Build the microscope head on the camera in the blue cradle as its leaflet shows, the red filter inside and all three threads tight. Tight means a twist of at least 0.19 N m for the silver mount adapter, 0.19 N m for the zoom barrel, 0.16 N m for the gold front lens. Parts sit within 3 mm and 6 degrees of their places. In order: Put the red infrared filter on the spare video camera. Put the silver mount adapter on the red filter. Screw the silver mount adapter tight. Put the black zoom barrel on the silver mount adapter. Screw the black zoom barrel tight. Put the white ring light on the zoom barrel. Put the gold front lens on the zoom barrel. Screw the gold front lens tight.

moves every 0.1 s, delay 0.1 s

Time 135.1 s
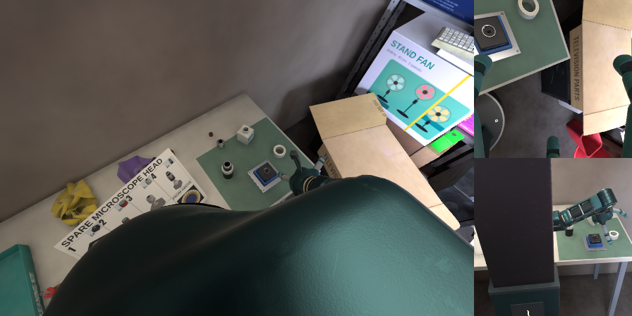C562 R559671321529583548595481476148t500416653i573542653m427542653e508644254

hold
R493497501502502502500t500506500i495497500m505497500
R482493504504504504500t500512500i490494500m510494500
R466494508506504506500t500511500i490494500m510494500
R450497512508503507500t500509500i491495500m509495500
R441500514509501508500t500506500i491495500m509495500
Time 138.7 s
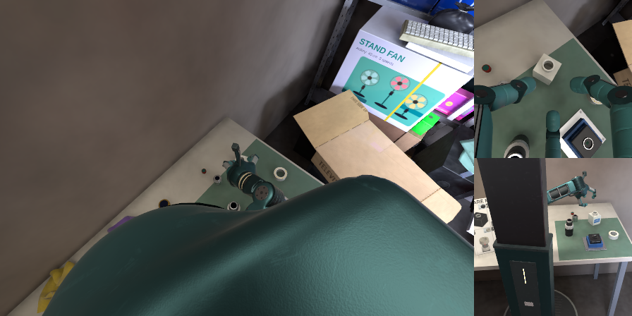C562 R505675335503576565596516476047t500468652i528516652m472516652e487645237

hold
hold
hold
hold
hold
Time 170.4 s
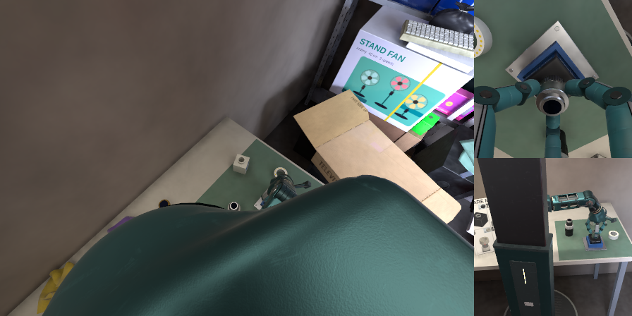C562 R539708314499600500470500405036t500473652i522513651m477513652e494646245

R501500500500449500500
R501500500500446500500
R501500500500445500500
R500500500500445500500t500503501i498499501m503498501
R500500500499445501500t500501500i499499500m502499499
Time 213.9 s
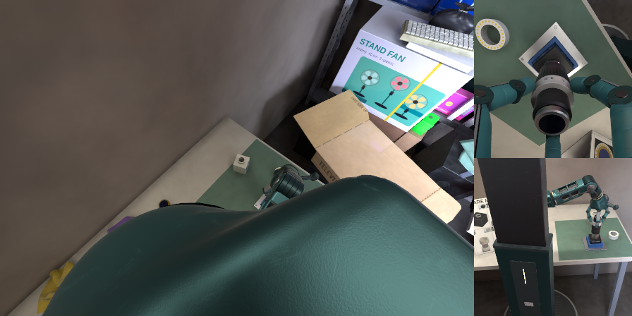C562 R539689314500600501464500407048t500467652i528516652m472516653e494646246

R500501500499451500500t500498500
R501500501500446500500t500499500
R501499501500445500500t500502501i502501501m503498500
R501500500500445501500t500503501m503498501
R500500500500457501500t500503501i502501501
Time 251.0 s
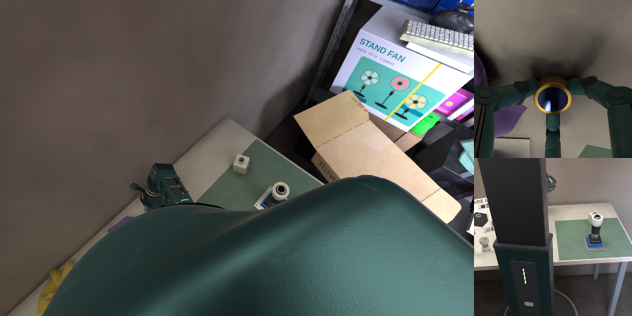C562 R424724312500600500580500560040t500472652i524514652m475515652e472638274

R500490500t500512496i485491494m515491494
R501481501501500501500t500513495m516491493
R507477504505501505500i484491493
R515476507511502510500
R523475510517504514500
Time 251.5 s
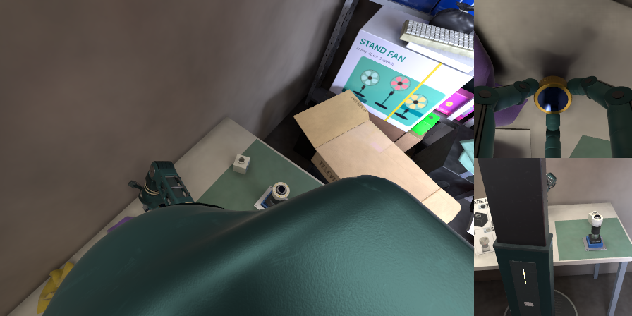C562 R425717313496600503581501559040t500472652i524514652m475514652e477640269

R529474513520506516500
R534473517522508516500
R537472520523510514500
R540471523521511511500
R542470525518512508500
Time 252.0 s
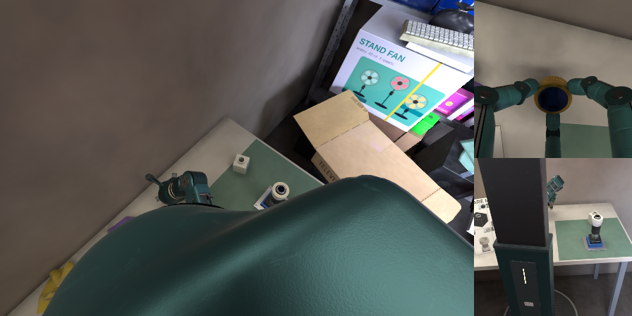C562 R440702323473588540586504550040t500472652i524514652m475514652e492646246

R543470527512513503500
R543471528506513499500
R537476524503511498500
R529482519501509498500
R516490511
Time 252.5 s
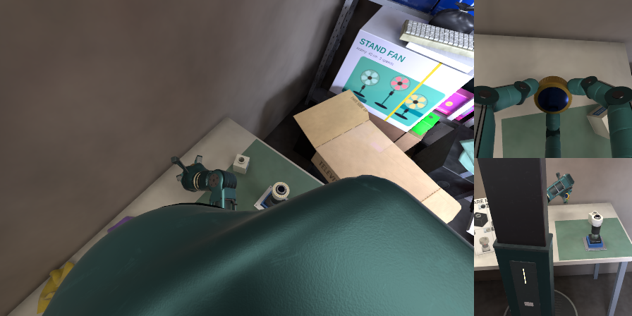C562 R461687336478576561595502533040t500472652i524514652m475514652e493646241

hold
R501500500
hold
R500500500 B499500500
B494500500
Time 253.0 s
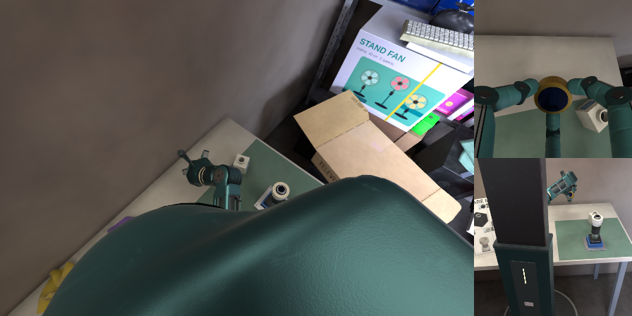C562 R467684339482577562596500527040t500472652i524514652m475514652e493646243

B483500500
B470500497
B458501491
B448501490
B441501493
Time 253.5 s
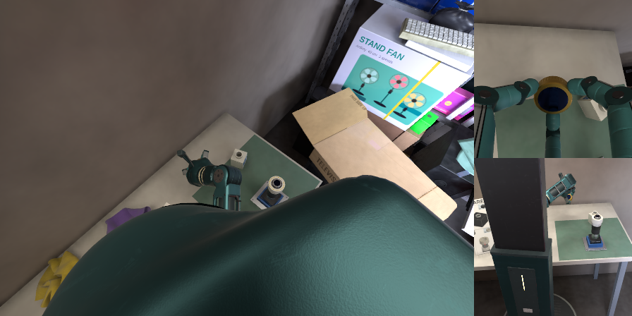C562 R467685338483577562596500527040t500472652i524514652m475514652e496646239

B438502494
B437502494
B437502496
B441502498
B448502499
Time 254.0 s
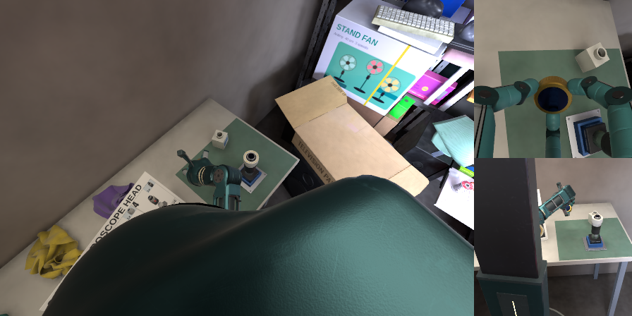C562 R467684339482577562596500527040t500472652i524514652m475514652e495646240

B457502501
B468502502
B480502503
hold
hold
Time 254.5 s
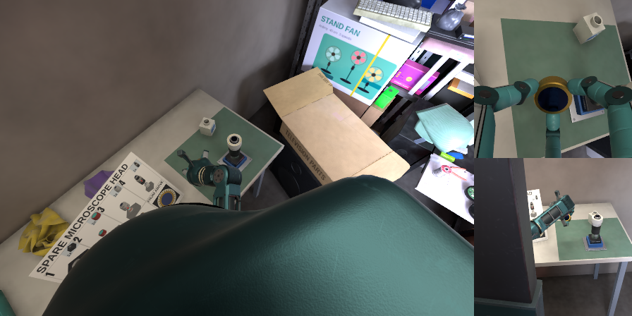C562 R466684340482576562596500527040t500472652i524514652m475514652e492646243

hold
hold
hold
R503498499 B500500500
R509494504499502499500
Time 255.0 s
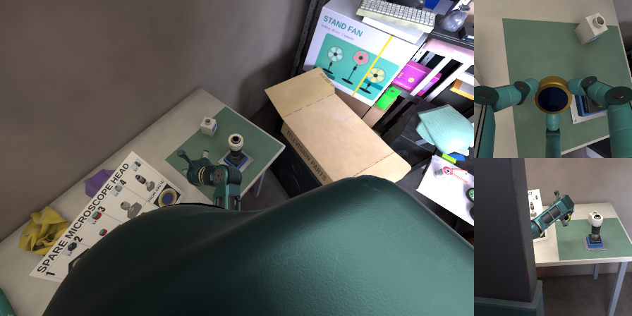C562 R467684339483577562596500527040t500472652i524514652m475514652e493646242

R517489511497505498500
R528484519493509497500
R537480523488511497500
R542478523483512497500
R542479521480512497500
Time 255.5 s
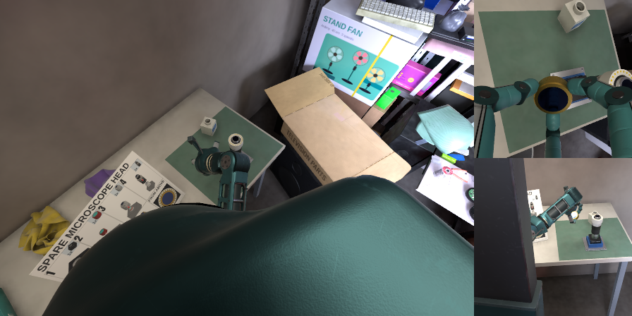C562 R479677346492583555599499516040t500472652i524514652m475514652e494645253

R537483517480510498500
R529488513482508500500
R521492509486505500500t500513495i485492494m516490493
R513494506490503500500
R506496503495501500500
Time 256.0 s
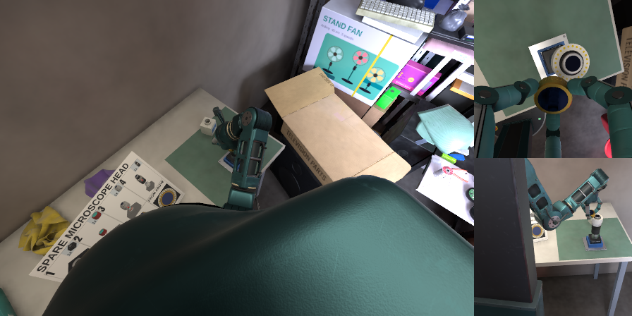C562 R497670353501597525600499500040t500472652i524514652m475514652e501638278

R502498500
hold
hold
R500501510498500500500
R500503521496500500500
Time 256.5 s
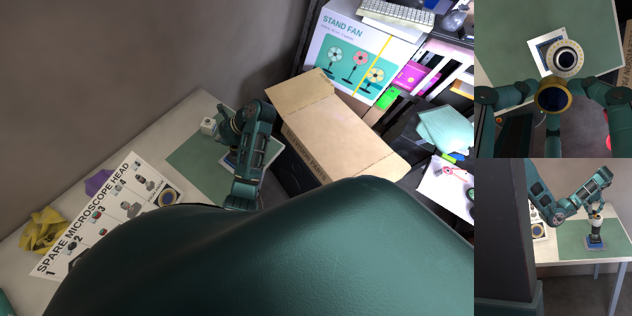C562 R499669354501598521600499499040t500472652i524514652m475514652e502636282

R501504527491500500500
R501506526487500501500
R501506519488500501500
R501506510492500500500
R500506503496500500500
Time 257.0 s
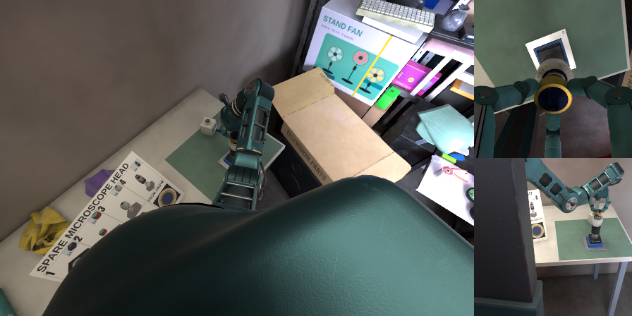C562 R499672365500600504600500499040t500472652i524514652m475514652e504625298

R499506499
R500506499
R500506500
R500504501
R500503500
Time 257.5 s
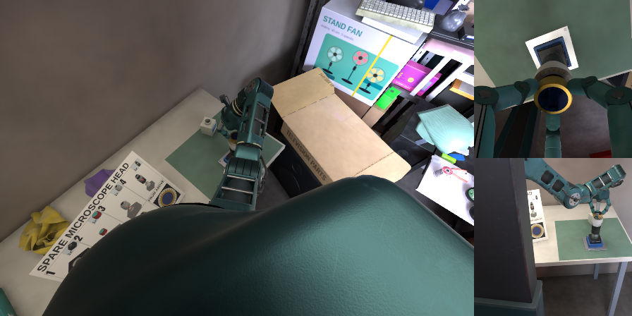C562 R499675366500600500600500499040t500472652i524514652m475514652e504623302

R500502499
R500502499
R500502500m516489493
R500502500m516489493
Rm516489493
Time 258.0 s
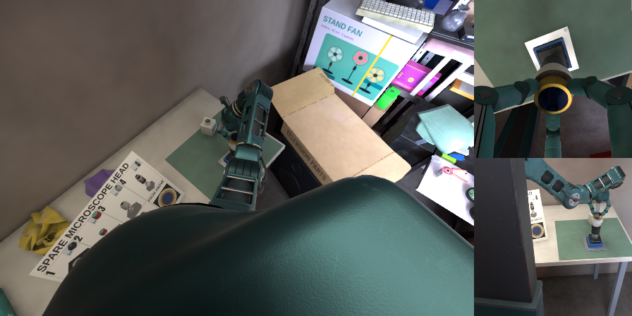C562 R499677366500600500600500499040t500472652i524514652m475514652e504623301

Rm516489493
Rm516489493
Rm516489493
R500501500500503500500m515490493
R500501500500515500500t500512496i486493495m514490494
R500501500500529500500i487493495m513491494
R500501499500541500500t500511496m513491494
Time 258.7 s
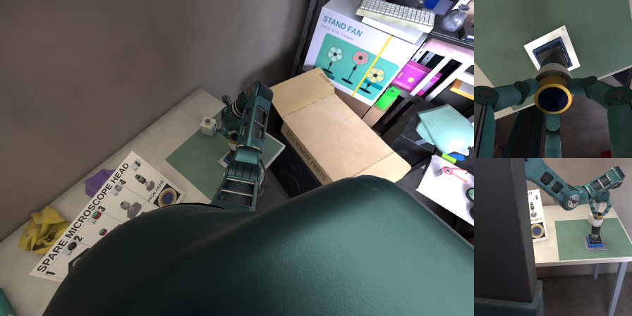C562 R499677366500600500599500490040t500472652i524514652m475514652e504624300

R500501499500547500500i488493496m513491495
R500501500500550500500i488494496m512491495
R500501500500551500500t500508497i491495497m509493496
R500501499500551499500t500503499i497498499m503498499
R500501499500548499500t500499500i501500500m499500500
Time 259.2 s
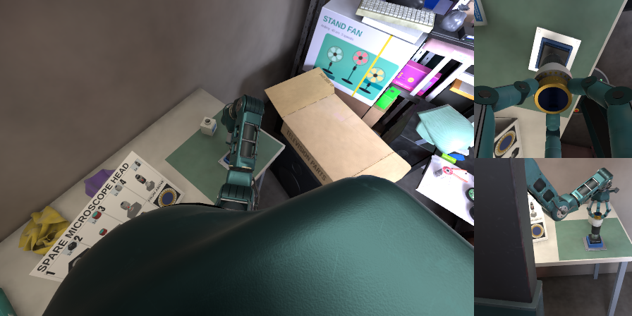C562 R499677366500600499550500413041t500472652i524514652m475515652e500633288

R500501500501531500500t500499500
R500501500501509500500t500498500i502501500m499501500
R500500500500481499500t500498500i502501500m498501500
R500500500500459499500t500497500i503502500m497502500
R500500501500448500500t500497500m498501500
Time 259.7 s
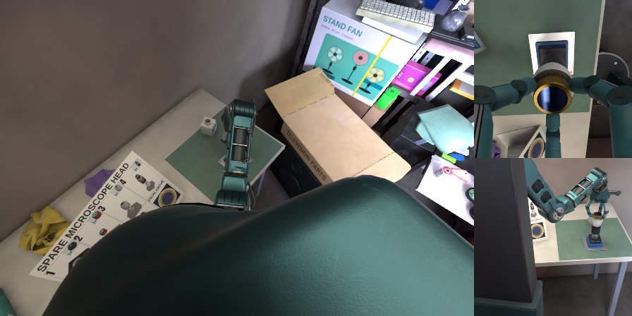C562 R499677366501600500536500407047t500468652i527516652m472516652e497635285

R501500501500445501500t500498500
R501499501500445501500
R500499500500445501500t500503500i497499500m502499500
R500500500500445500500t500505500i496498500m504498500
R499500501500449500500t500505500i496498500
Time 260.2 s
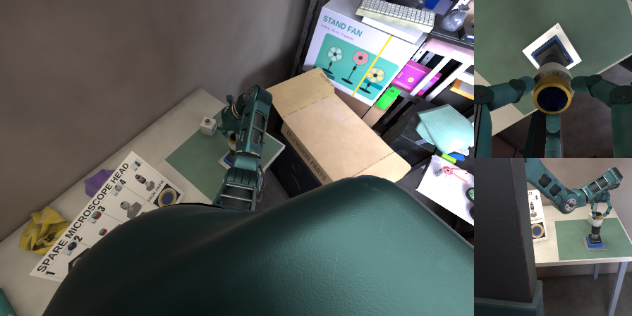C562 R499677366500600500598500482048t500468652i528516652m472516652e503627297

R499499501500467501500t500501500m501499500
R500499500499490501500t500505498i493496497m507496497
R501500500499519500500t500510496i487493494m514492494
R501499500500542499500t500512495i485491493m515491493
R500499499501553499500
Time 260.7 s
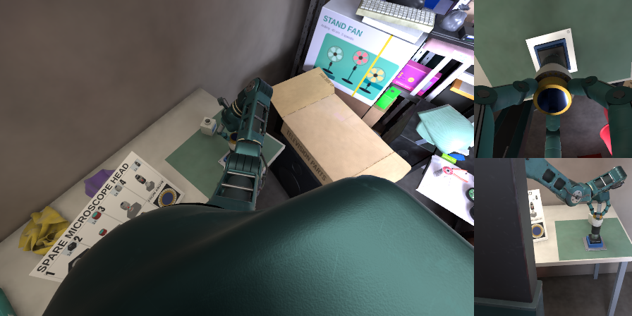C562 R499677366500600499600500501041t500471652i524514651m475515652e504621303

R500499499501555500500m514492494
R500499499500555500500
R500499500500555500500
R499499500501555500500
R499499500501551499500t500508497i490494496m511494496
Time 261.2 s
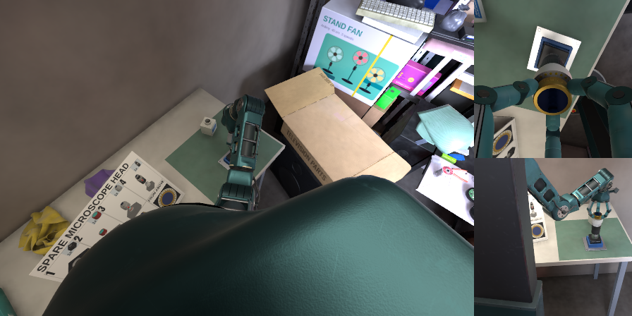C562 R499677366500600499553499415040t500472651i524514651m475515651e500633289

R499499500501533499500t500503499i497498499m504498499
R499499500501510500500t500499500i501500500m499500500
R500499500500481500500t500499500m499501500
R501499499499458500500t500498500i501501500m498501500
R500500500500448500500t500498500i501501500
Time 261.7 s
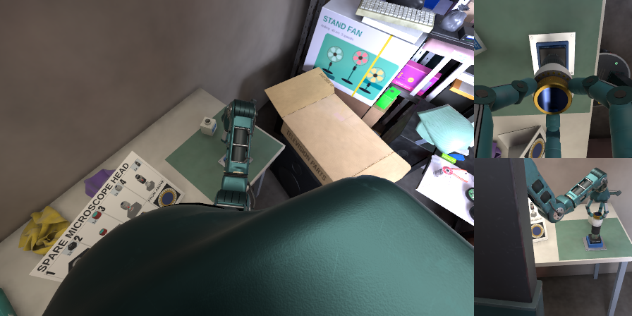C562 R499677366500600500536500407044t500470652i526515652m473515652e497635285

R500500500500445500500
R500500500500445500500
R500500500500445501500t500501501i499499501m501499501
R500500500499445501500t500503501i498499501m503498501
R500499501500449500500t500504500
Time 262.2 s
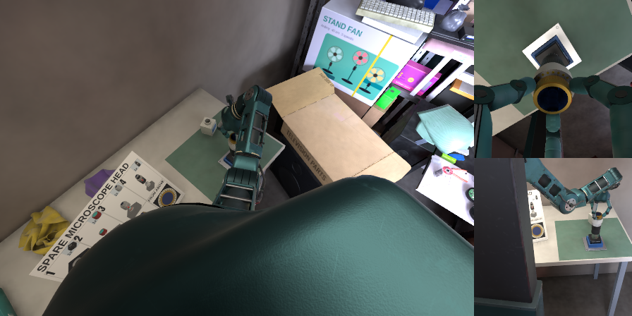C562 R499677366500600500596500472047t500468652i527515652m472516652e503627297

R500499501500467500500t500505499i494496498m506497498
R500500500499490500500t500509497i488493495m511493495
R500500500500519500500t500511496i485492493m515491493
R500499500500543500500t500509496i487493494m513493494
R500499499500554500500i488493495
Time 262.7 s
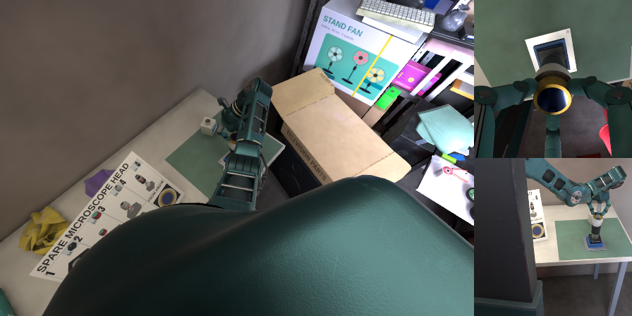C562 R499677366500600500600500510041t500471652i524514652m475514652e504621303

R500499499500555500500t500510496i487493494m514492494
R500499499501555500500t500511496i486492494m515491493
R499499500501556500500t500508497i489494495m511493495
R499499500500556500500t500503499i496498499m504498499
R499499500500552500500t500499500i501500500m499500500
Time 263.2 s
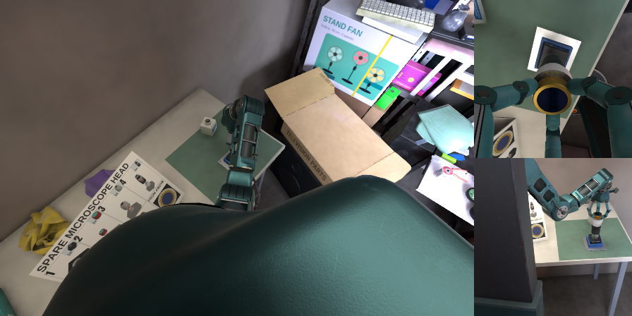C562 R499677366500600499551500414041t500471652i524514652m475514652e500633288

R500499500501533499500t500498500i501501500m499501500
Rt500498500i501501500m499501500
Rt500498500i502501500m499501500
Rm498501500
R500500500500500500500
Rt500499500i502501500
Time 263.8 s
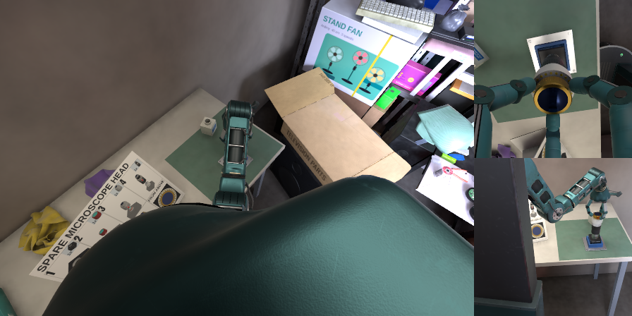C562 R499677366500600500514500401048t500468652i527516652m472516653e496635285

R499500499500488500500i502501500
R500501499499466500500t500499500
R501500500499451500500t500499500m499500500
R501500501500446500500
R500500501500445501500
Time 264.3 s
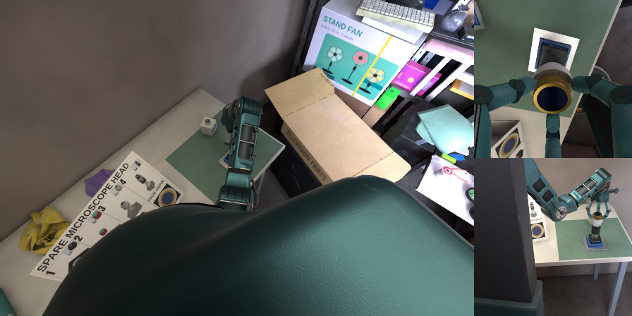C562 R499677366501600499554499416050t500467652i529517652m471517653e499634288

R500500500500445501500
R500499500500445501500t500504500i496498500m505497500
R500499500500445500500
R499499501500457500500i496498500
R499500501499478501500t500501500i499499499m502499499
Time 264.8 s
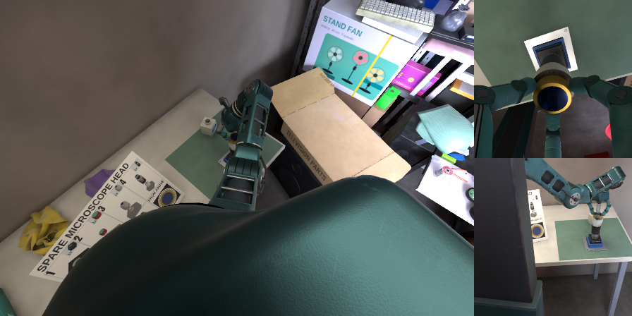C562 R499677366500600501599500511044t500469652i527515652m474515653e504623301

R500500500499505500500t500505499i493496497m507496497
R501500500500532500500t500509497i487492495m514492494
R500500500500549500500t500511496i485491494m516490493
R500499499500555500500
R500499499501555500500
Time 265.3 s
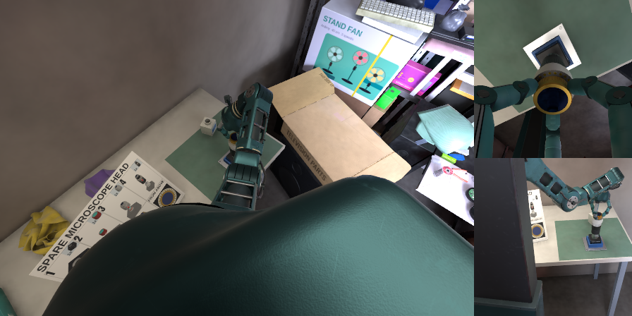C562 R499677366500600499596500471040t500471652i524514651m475514652e504625299

R500499500501555500500
R500499500500555499500
R499499499500555499500
R499499500501543500500t500505498i493496497m508495497
R500499500501522500500t500499500i499500500m501500500
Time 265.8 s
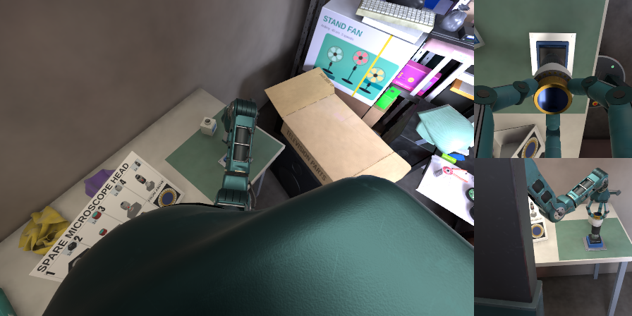C562 R499677366500600500526500403040t500471652i525514652m475514652e498635286

R500499500500495500500i501500500m499500500
R500500500500468500500t500499500i501501500m499501500
R500500500500452500500t500498500i501501500m498501500
R500500500500446500500t500498500i502501500
R500500500500445500500t500498500
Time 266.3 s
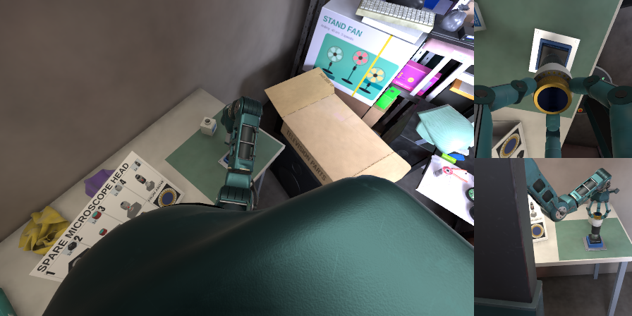C562 R499677366500600500562500421046t500469652i527515652m473516653e499634287

R500500500500445500500i502501500m498501500
R500500500499445500500t500503501i497498501m503498500
R500500500499445500500
R500499500500457501500t500504500
R500499500500478501500t500503499i496498498m504498498
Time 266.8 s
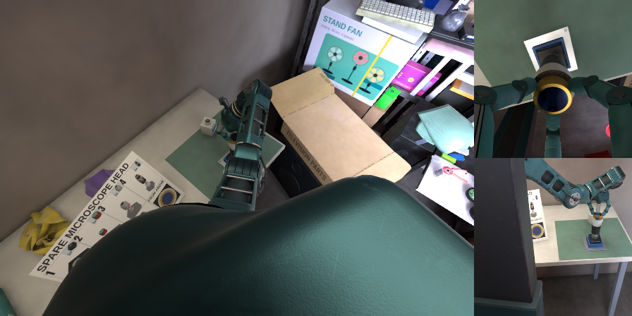C562 R499677366501600500599499511044t500469653i526515653m474515653e504623301

R500500500499505500500t500507497i490494495m510494496
R500500500499532500500t500511496i485491493m515491493
R500499500500549500500m515491493
R500499499501554500500t500511496i485492494m516491493
R500499500501555500500
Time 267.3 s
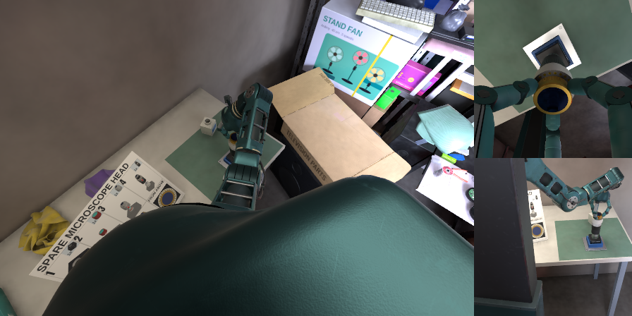C562 R499677366500600499596500471040t500471652i525514652m475514652e504625298

R500499500500555500500
R500499499500555500500
R499499499500555500500
R499499500501543500500t500505498i492496497m508495497
R499499500501522499500t500499500i499500500m501500500
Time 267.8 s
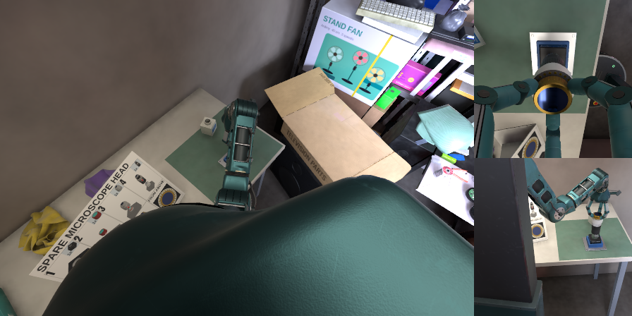C562 R499677366499600500526500403040t500471652i525514652m475514652e498635286

R500499500500495499500i501500500m499500500
R500500500500468500500t500499500i501501500m499501500
R501500500499451500500t500498500i501501500m498501500
R501500500500445500500t500497500i502501500m498501500
R500500500500444501500
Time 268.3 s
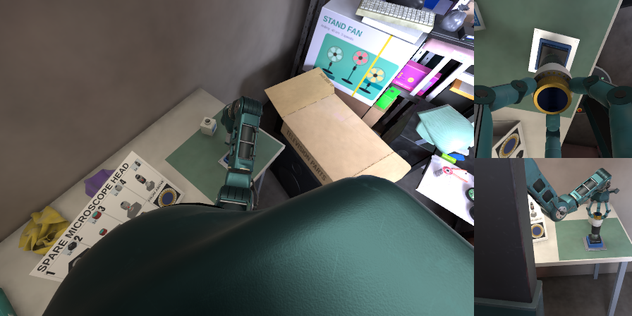C562 R499677366501600500562499422046t500468652i527515652m473516652e499634288

R499500500500444501500i502501500
R500500500500444500500t500504500i497498500m503498500
R500500500500444500500
R499499500499457501500
R499499500499479501500i497498499m503498499
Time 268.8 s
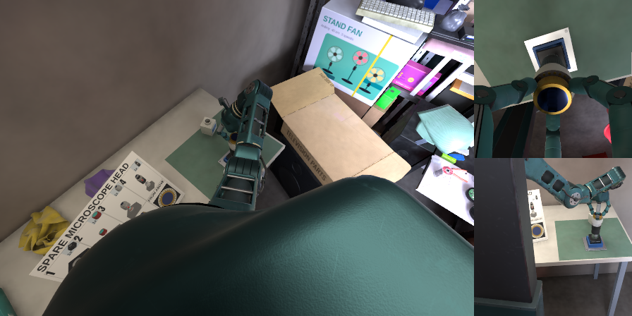C562 R499677366500600501599500513044t500470652i526515653m474515652e504623302

Rt500506498i490494496m510494496
Rt500511496i484491493m516491493
Ri484491493m516491493
R500499500500512499500
R501499500500533499500
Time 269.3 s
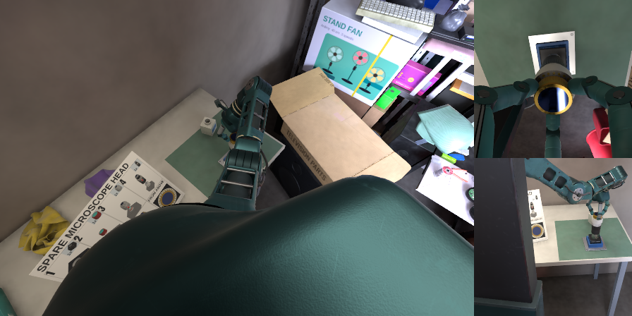C562 R499677366500600500598500521040t500472652i525514652m475514652e504619305

R501499500500549500500
R500499499500555500500
R500499499501555500500
R500500499501555500500
R500499499500555500500
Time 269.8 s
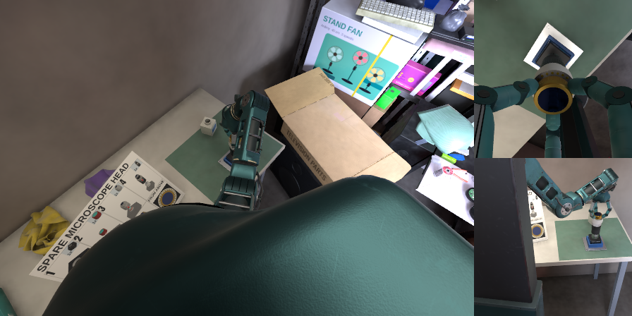C562 R499677366500600500576500435040t500472652i525514652m475514652e502630292

R499499499500555500500
R499499500501543500500t500505498i492496497m508496497
R499499500501522499500t500499500i499500500m501500500
R500499499500495499500i501500500m499500500
R500500499499468500500t500499500i501501500m499501500
